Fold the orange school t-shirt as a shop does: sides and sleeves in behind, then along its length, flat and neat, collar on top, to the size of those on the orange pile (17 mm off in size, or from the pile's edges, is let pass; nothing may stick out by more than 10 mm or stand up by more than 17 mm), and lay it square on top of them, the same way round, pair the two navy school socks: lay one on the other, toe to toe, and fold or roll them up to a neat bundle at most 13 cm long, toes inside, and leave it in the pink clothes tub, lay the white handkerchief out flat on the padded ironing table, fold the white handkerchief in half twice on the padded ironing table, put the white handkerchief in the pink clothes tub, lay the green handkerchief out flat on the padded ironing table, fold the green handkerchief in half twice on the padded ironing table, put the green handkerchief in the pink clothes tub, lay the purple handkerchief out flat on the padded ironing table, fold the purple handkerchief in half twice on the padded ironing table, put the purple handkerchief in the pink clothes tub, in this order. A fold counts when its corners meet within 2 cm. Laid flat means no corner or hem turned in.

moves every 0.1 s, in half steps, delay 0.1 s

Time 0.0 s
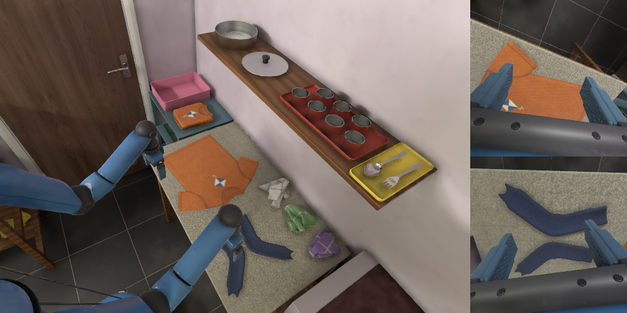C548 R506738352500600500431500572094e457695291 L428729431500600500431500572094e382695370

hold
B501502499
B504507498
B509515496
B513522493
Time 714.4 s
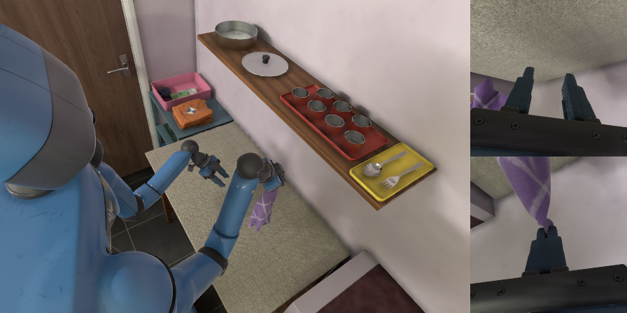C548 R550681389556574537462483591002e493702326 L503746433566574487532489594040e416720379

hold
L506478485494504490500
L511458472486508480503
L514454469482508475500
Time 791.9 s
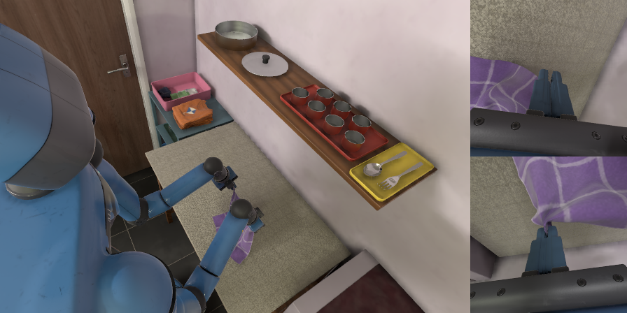C548 R538747382538589525445500583002e479718300 L512747427538589526574454549005e423720376

hold
hold
hold
hold
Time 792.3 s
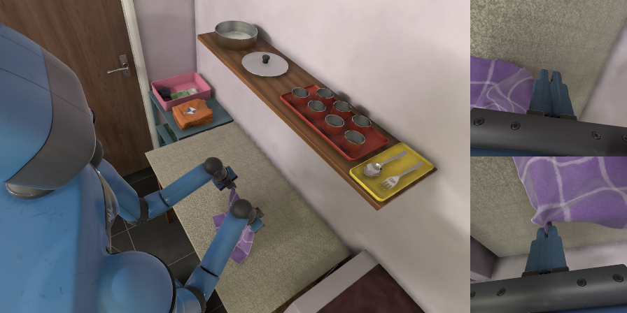C548 R538747382538589525445500583002e479718300 L512747427538589526574454549005e423720376

hold
hold
hold
hold
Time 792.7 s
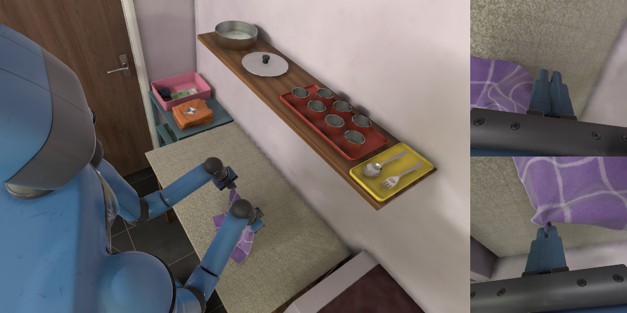C548 R538747382538589525445500583002e479718300 L512747428538589526574454549005e423720376

hold
hold
hold
hold
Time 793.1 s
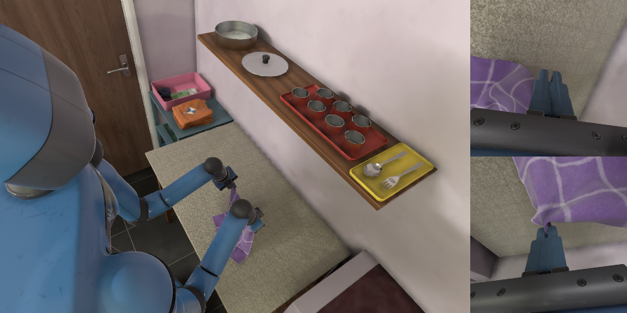C548 R538747382538589525445500583002e479718300 L512747427538589526574454549005e423720376

hold
hold
hold
hold
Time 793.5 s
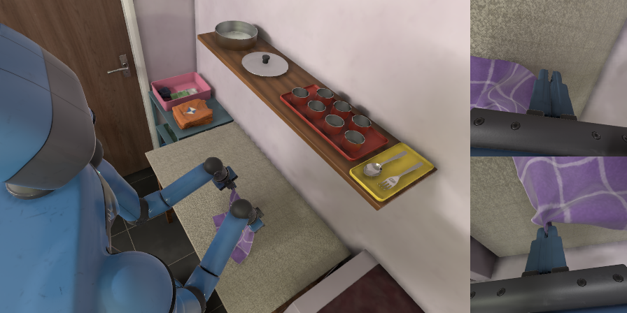C548 R538747382538589525445500583002e479718300 L512747428538589526574454549005e423720376

R511510505500500502500 L511510505
R522520510 L522522510500500502500
R526526513500500502500 L526526513498500501500
R526526513 L526524513498500501500
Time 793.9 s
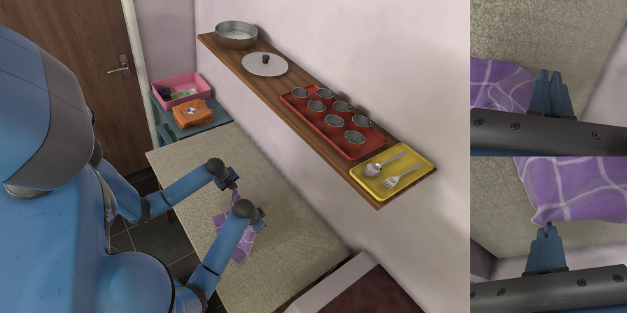C548 R541750383537590524445500583002e481717302 L515750429537589525575455549005e426719377

R526524513500500502500 L526524513
R524524510 L524524510500500502500
R524522510498500501500 L524522510
R524522512 L524522512
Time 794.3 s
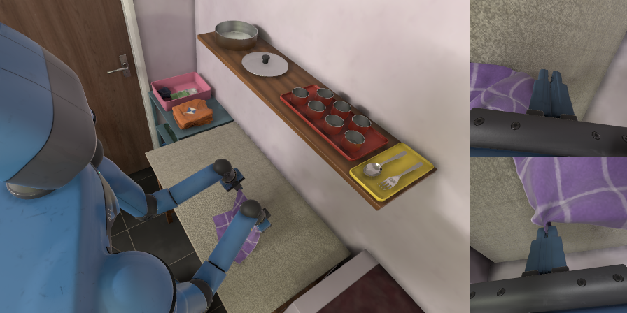C548 R547756386536590524445500583002e483715305 L520756431536590524575457550005e430718379

R522524512500500502500 L522524512500500502500
R520524511 L522524512
R520524511 L520524511
R520524511 L520522511498500500500
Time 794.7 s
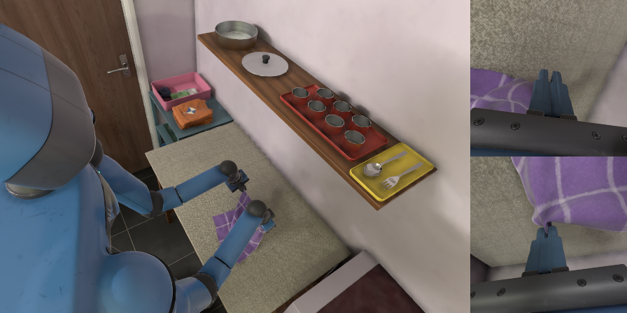C548 R552761388535591523445500583002e487713309 L525761434534591524576458550005e435716382

R520524511 L518522511
R520522511500500502500 L520522511
R520524509 L520524511
R520522511 L520524511500500502500
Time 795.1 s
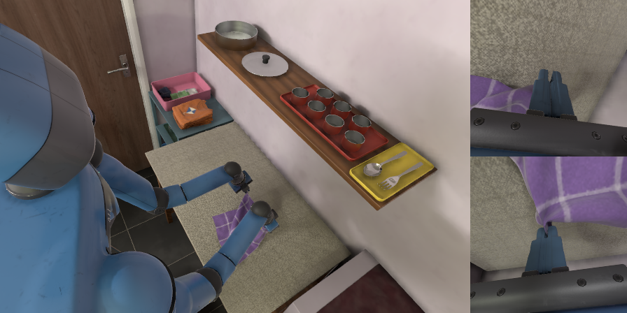C548 R556767391534591522445500583002e490711312 L530767437534591523576459550005e439713385

R516522510 L516522510
R513520507 L513518507
R511518507 L509518506
R511516507 L511516507
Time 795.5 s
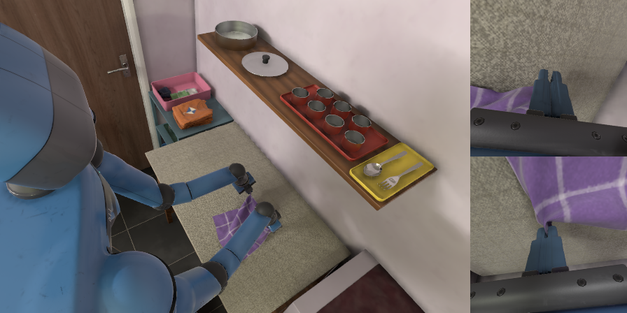C548 R560772393534591522445500583002e494708316 L534772439533591523576460550005e444711387

R505510503 L505510503
L502502500
hold
hold
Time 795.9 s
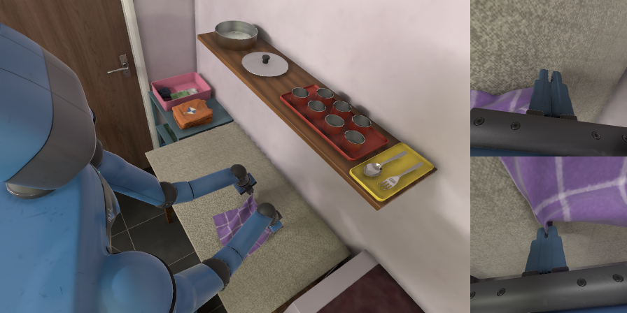C548 R562774394534591523445500583002e495706317 L535774440534591523576459550005e446710388

hold
hold
hold
hold
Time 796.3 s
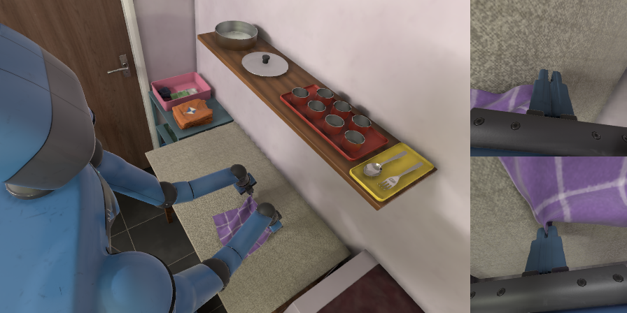C548 R562774394534591523445500583002e495706317 L535774440534591523576459550005e446710388

hold
hold
hold
hold
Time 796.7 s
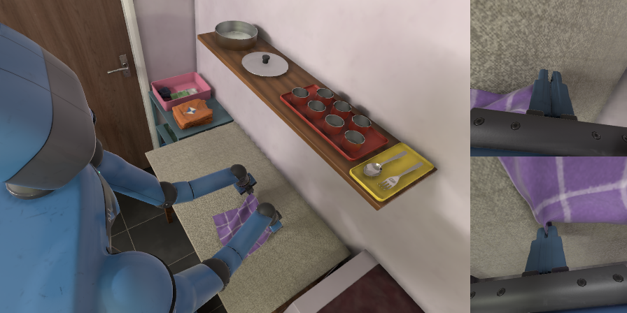C548 R562774394534591523445500583002e495706317 L535774440534591523576459550005e446710388

hold
hold
hold
hold
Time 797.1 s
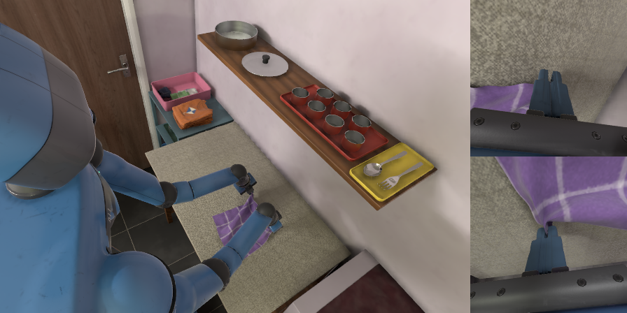C548 R562774394534591523445500583002e495706317 L535774440533591523576459550005e446709388

hold
hold
hold
hold
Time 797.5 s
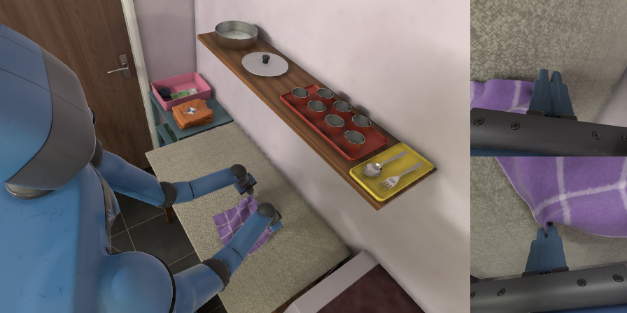C548 R562774394534591523445500583002e495706317 L535774440534591523576459550005e446710388

hold
hold
hold
hold
